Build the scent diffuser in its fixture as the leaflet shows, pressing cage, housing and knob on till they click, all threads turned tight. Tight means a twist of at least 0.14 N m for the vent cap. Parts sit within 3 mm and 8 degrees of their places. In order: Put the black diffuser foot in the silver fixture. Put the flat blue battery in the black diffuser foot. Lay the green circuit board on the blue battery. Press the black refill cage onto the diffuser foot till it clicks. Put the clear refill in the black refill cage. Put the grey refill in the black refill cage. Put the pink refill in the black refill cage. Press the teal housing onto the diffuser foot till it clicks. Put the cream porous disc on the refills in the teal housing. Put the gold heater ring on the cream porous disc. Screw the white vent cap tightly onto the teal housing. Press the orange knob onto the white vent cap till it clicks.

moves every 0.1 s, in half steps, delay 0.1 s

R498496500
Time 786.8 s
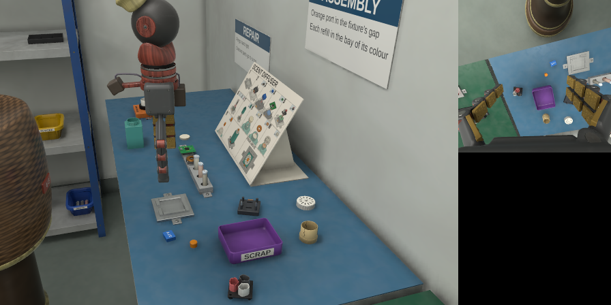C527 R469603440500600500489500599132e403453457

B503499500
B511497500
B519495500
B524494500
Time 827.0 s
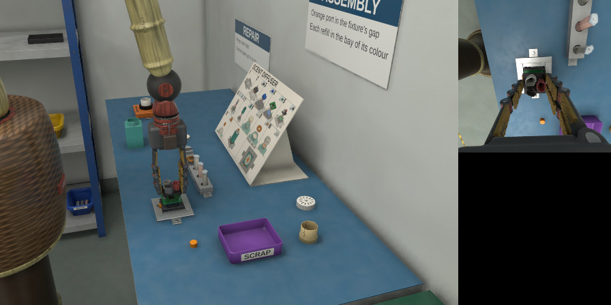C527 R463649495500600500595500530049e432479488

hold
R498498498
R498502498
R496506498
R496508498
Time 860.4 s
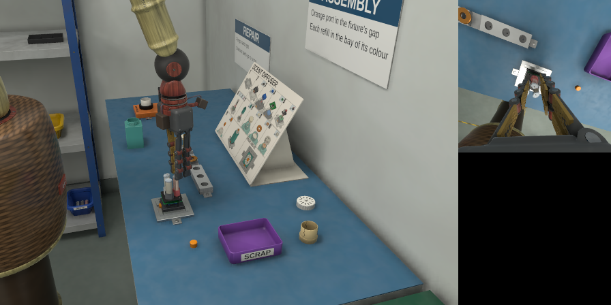C527 R468635498501600500564499423027e424470488

R477476535500492500540
R472478553500488500538
R459480577500480500500
R451480592502472500500
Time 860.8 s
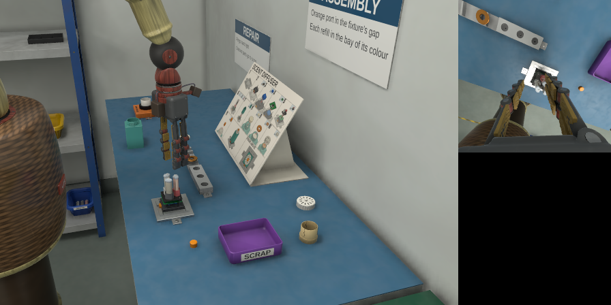C527 R463631506500600499569499428053e420468491

R440480608502464500500
R436482616502458502500
R436484620502454502500
R436488620502452502500
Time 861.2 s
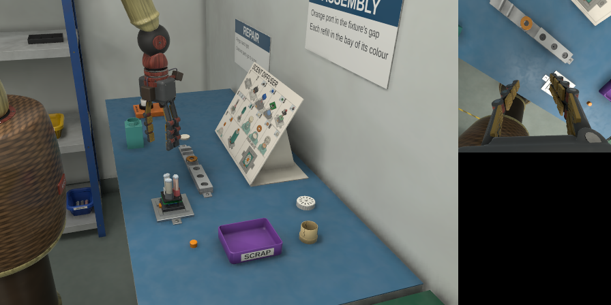C527 R450628531501600499587499451070e410465506

R436490622502452500500
R434492622502450500500
R434494622502450502500
R434496622502452502500
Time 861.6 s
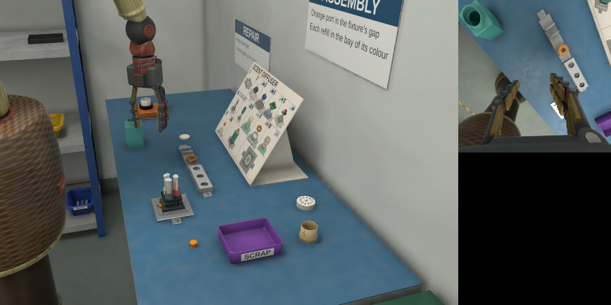C527 R439627553501600499598499479070e404465516

R436498622502454502500
R436500620502456502500
R438504610502462502500
R445506600504468502500
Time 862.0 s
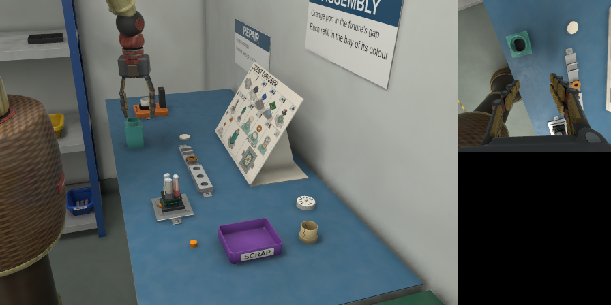C527 R426627580501600499599499513070e394470532

R455510581504476502500
R466512563502484500500
R479516541502492500500
R487518526
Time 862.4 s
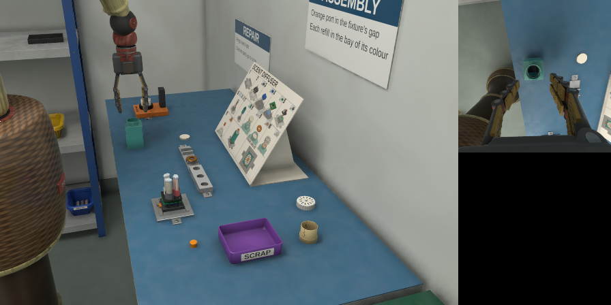C527 R419630593501600499597499525070e391473538

R494514508
R496506500
R498500498
hold
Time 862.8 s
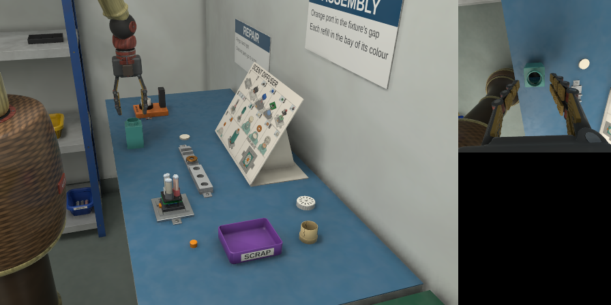C527 R418633595500600500597500526070e391476541

R498498498500498500500
R498496498
hold
R498504498
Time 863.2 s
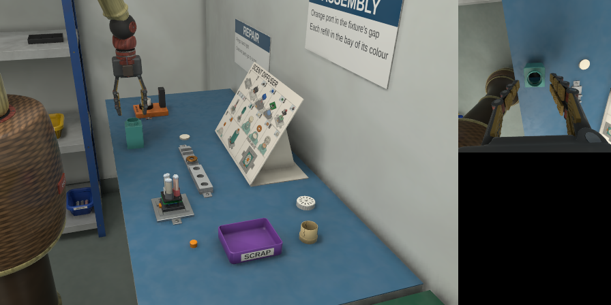C527 R418633595500600500596500526070e391476542

R498518498
R498538498
R500552498
R498556496
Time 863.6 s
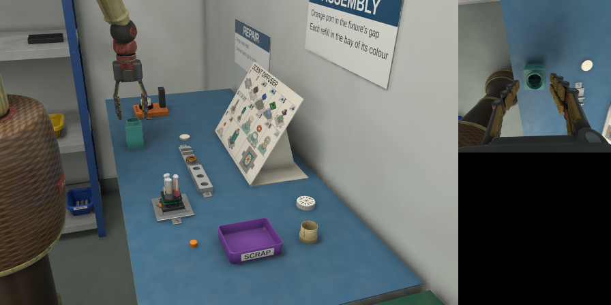C527 R418638595500600500596500526070e392479543

R498546498
R498530498
R498514498
hold
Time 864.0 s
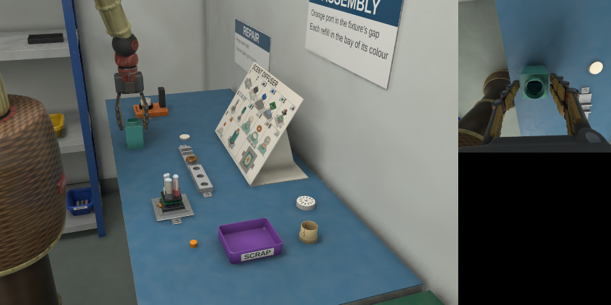C527 R418648595500600500596500526070e394487548

hold
hold
R500496498500500500480
hold
hold
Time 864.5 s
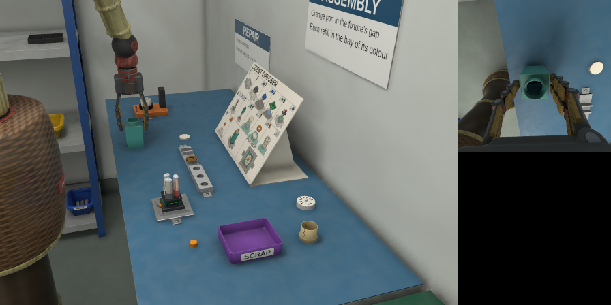C527 R418648595500600500596500526070e394487548

hold
hold
hold
hold
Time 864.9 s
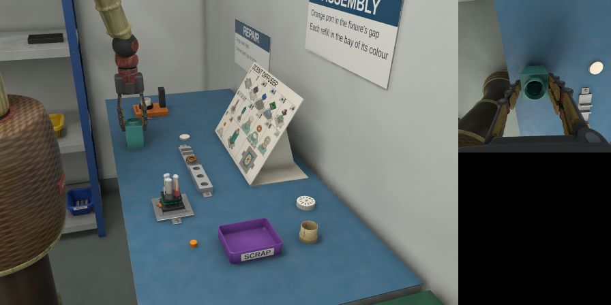C527 R418648595500600500596500526057e394487548

hold
R498496498502500500490
hold
hold
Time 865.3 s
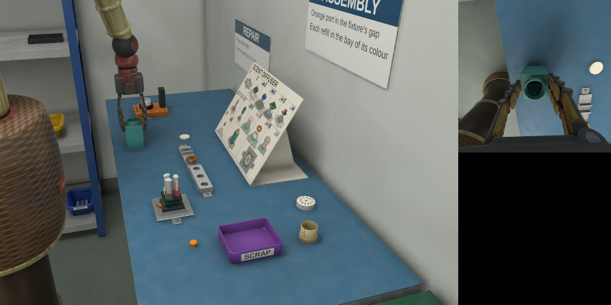C527 R418648595500600500596500526057e394487548

hold
hold
hold
R498476494500500500500
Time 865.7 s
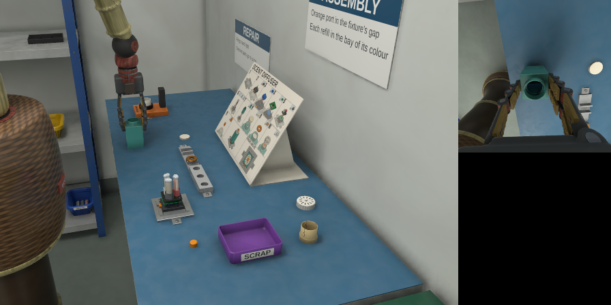C527 R418648595500600500596500526057e394487548

R502456488500498500500
R511446472500492500500
R518450453500484500500
R528452431500474500500
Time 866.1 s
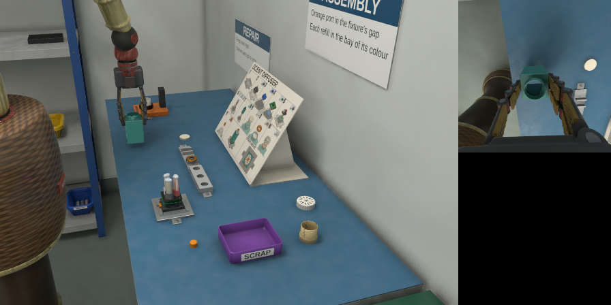C527 R419640592500600500595500530057e394482544

R539452413498464500500
R548452391498454500500
R552454380498444500500
R554454372498438500500
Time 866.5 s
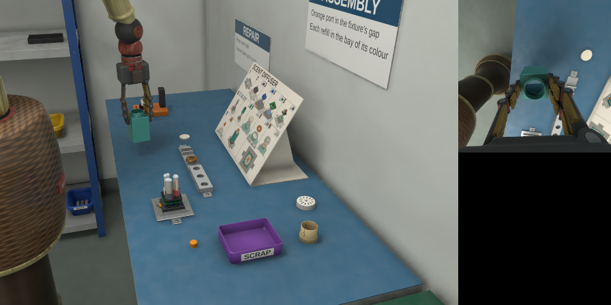C527 R428631574500600501584499554057e397472532

R554458370498434498500
R556462370496430498500
R556464370496428498500
R556466368496430500500
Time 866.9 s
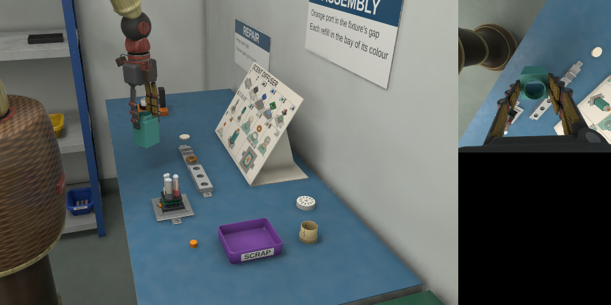C527 R439624549500600501551499586057e401463515

R558468368498430500500
R558472366496434498500
R558476368496436498500
R554480374496444498500
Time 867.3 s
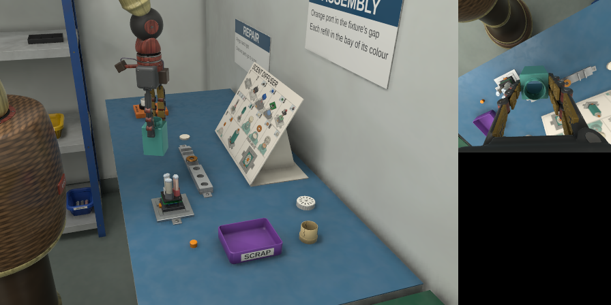C527 R451618523500600501506499600057e404458499

R550486384498452498500
R541492401498464498500
R533498421496474498500
R524506447496486500500
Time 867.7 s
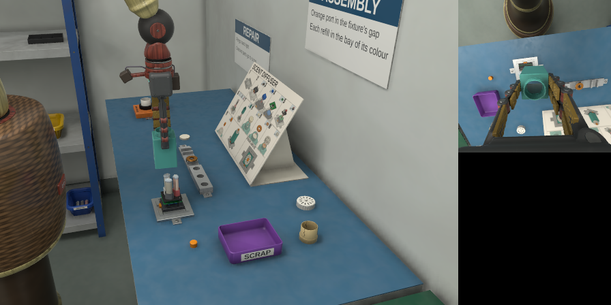C527 R460616501500600502476498597057e408457486

R515512468498494500500
R507512484
R502506494
hold
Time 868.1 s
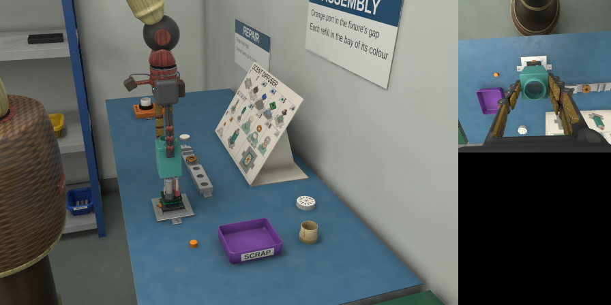C527 R463619495499600500471499596057e411458483

R498498498
hold
hold
hold
R498528498500498500500
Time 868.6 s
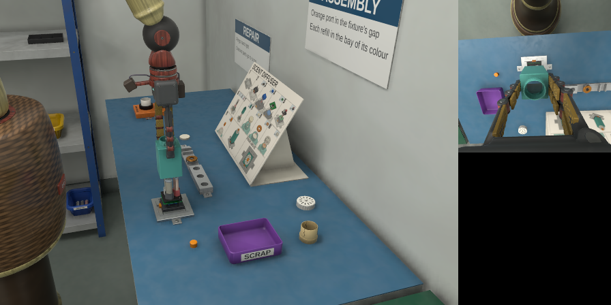C527 R463619495500600500471500596057e411459483

R496560498
R494580498
R498572498
R498546498
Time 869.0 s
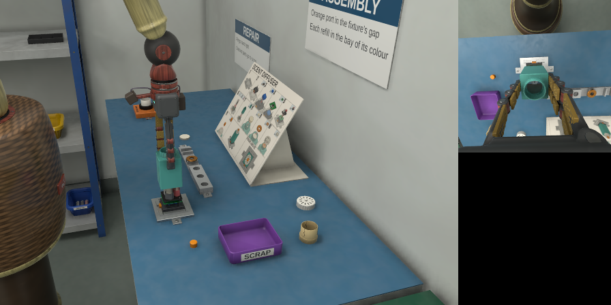C527 R462629495499600500470500596057e418465485

R496520498
hold
hold
hold
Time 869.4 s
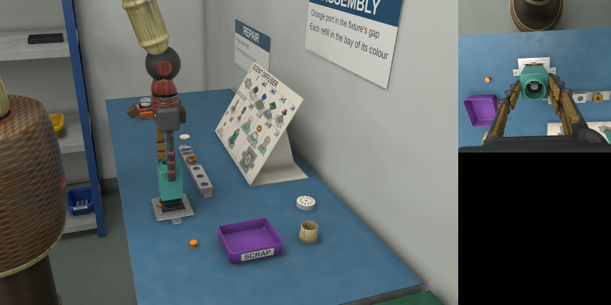C527 R462635496500600500470500596057e422470486

R500498498
hold
hold
hold
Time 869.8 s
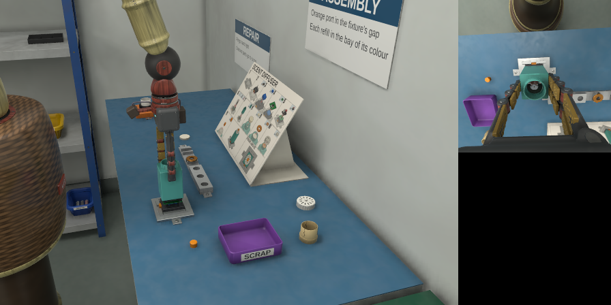C527 R463636496500600500470500596057e422470486

hold
hold
R498504498
R498510498
R498514496
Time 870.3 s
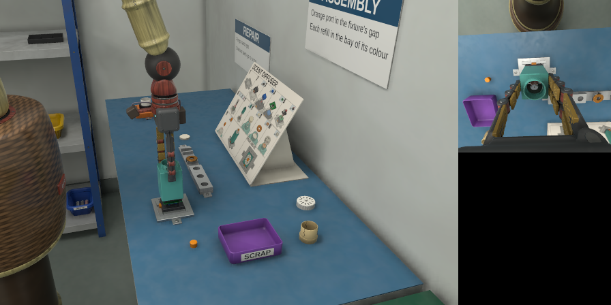C527 R462636496500600500470500596057e423470486

R498514496
R498514498
R498514498500500498500
R498512498
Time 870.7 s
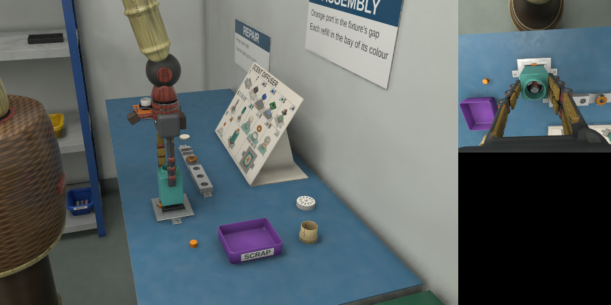C527 R463640495500600500470500596057e425473486

R498512498
R498506498
R498502498
hold
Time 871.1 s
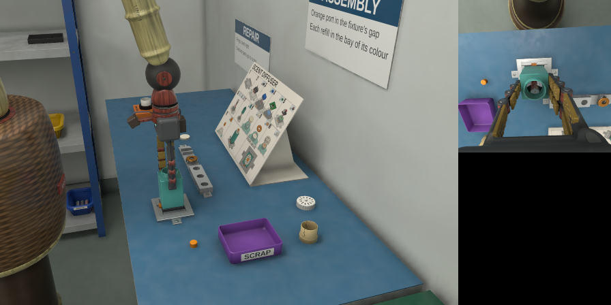C527 R463642495500600500470500596057e426474487

hold
hold
R498504498
R498510498
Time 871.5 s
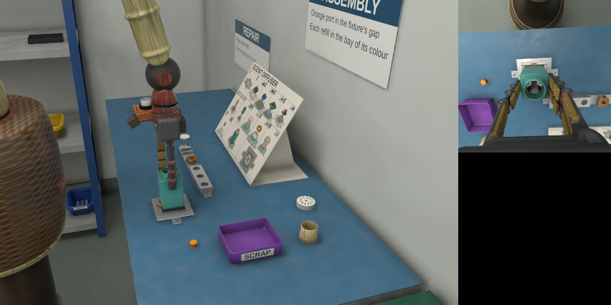C527 R463642495500600500470500596057e426474487

R498516498
R496520498
R496522498
R496522498
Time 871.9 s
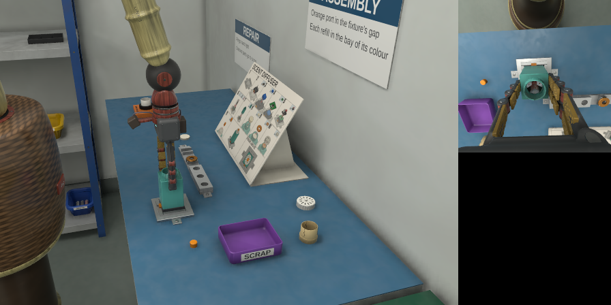C527 R463642495500600501470499596057e427475487

R496524498
hold
hold
R496510498500500500511
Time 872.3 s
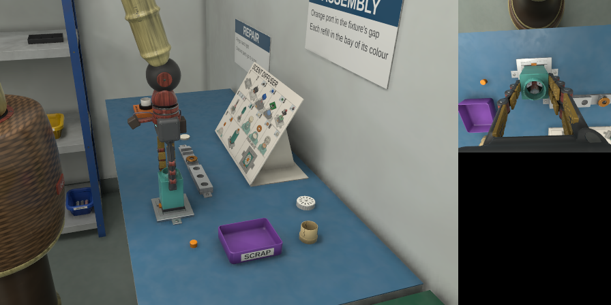C527 R463642495500600500471500596057e427475487

R494498498
R494496498
hold
hold
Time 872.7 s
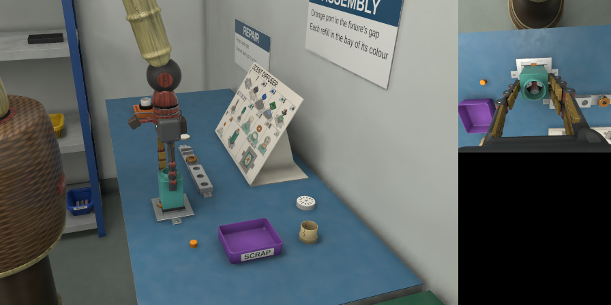C527 R463643496500600500471500596066e427475487

hold
hold
hold
hold
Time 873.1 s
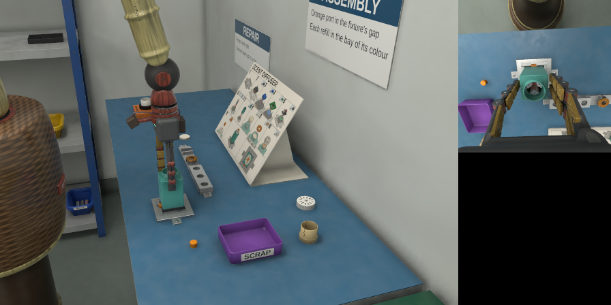C527 R462642495500600500471500596068e426474487

hold
hold
R498458498
R498424498
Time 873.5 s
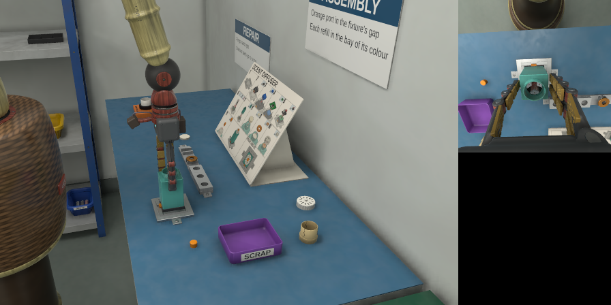C527 R462642495500600500471500596068e426474487

R500420508
R493452522
R496474546
R500486568
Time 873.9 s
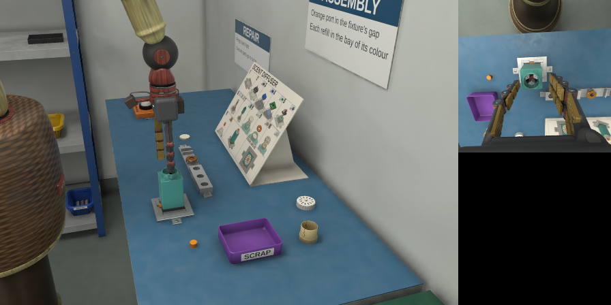C527 R462629498500600500471500596068e418466486

R499494594
R496502614
R496506630
R493512638
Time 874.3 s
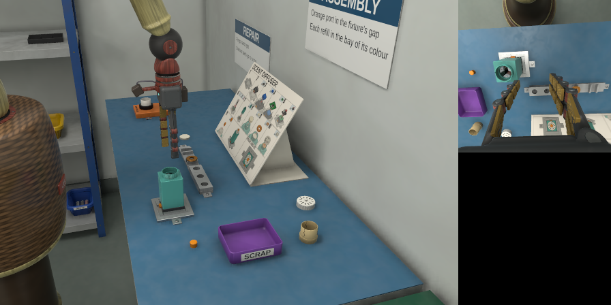C527 R462629522500600499471501596068e417468500

R495516642
R495522642
R495524640
R495526640
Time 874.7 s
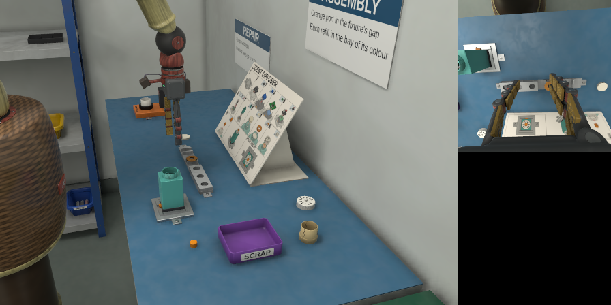C527 R462633547500600499471501596068e417473513

R495528640
R495530640
R495532640
R496534638
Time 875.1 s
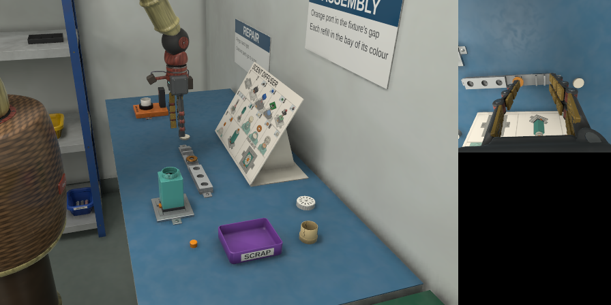C527 R461641579500600499471501596068e417487534

R496536630502502500500
R496538620
R499534600
R497532578
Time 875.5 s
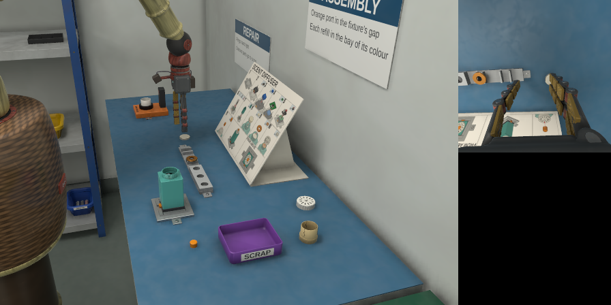C527 R460649603499600498471502596068e416501548

R498528550
R499526528
R500518512
R500508504
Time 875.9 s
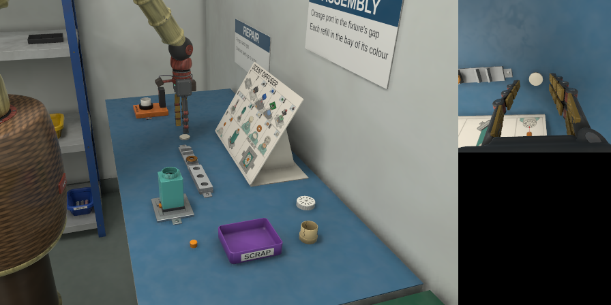C527 R460655611500600499471501596068e416508552

hold
hold
hold
R500514496502500500479
R500528496
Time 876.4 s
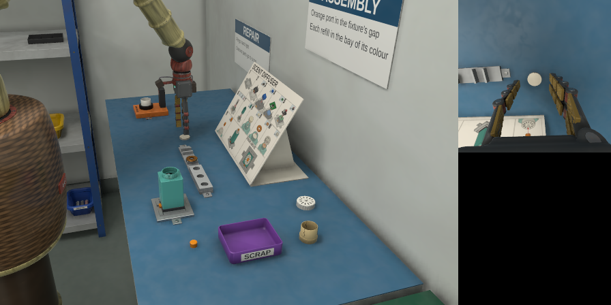C527 R460655611500600499471500596068e416509552

R500532496
R500520500
R498510498
hold
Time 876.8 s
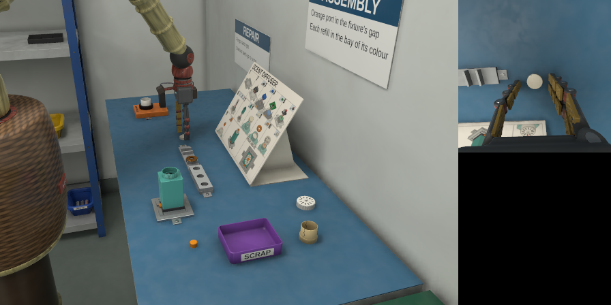C527 R461662611499600500471500596058e418514553

R498496498
R498496498
hold
hold
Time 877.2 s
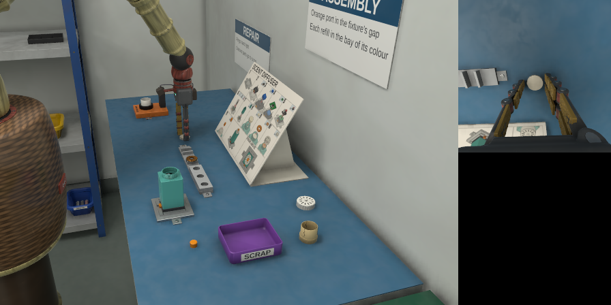C527 R460662611500600500471500596047e418514553

hold
R498496498500500498486
hold
R498494500
hold
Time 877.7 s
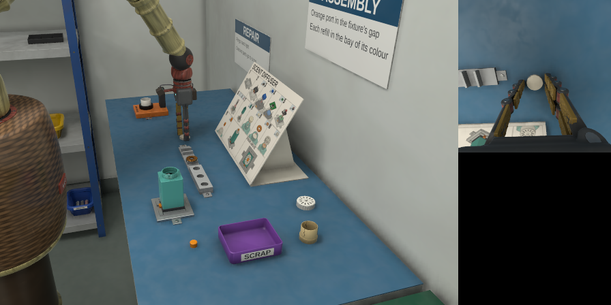C527 R460662611500600500471500596047e417514553

hold
hold
hold
hold
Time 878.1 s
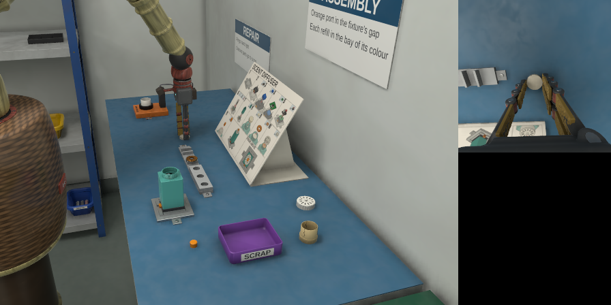C527 R461662611500600500471500596035e417514553

R498496496500500500497
R498496496500500500497
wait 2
R498478496
R498458490
R499446474
R498452454
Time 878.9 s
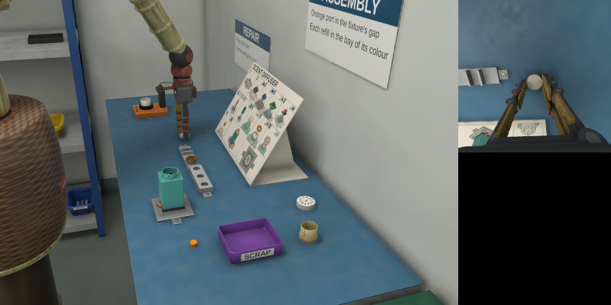C527 R461659611500600500471500596035e417511552

R500454430
R503452412
R504452392
R502452378
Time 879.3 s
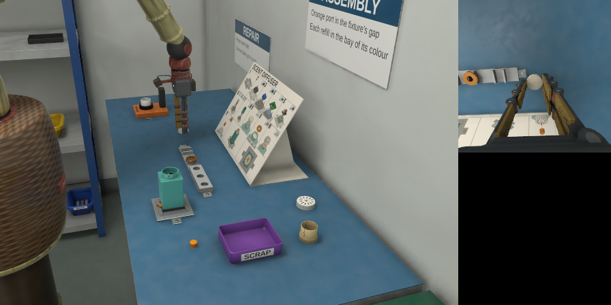C527 R461648596501600501471500596035e417495542

R500454368
R500456366
R502458366
R502462364
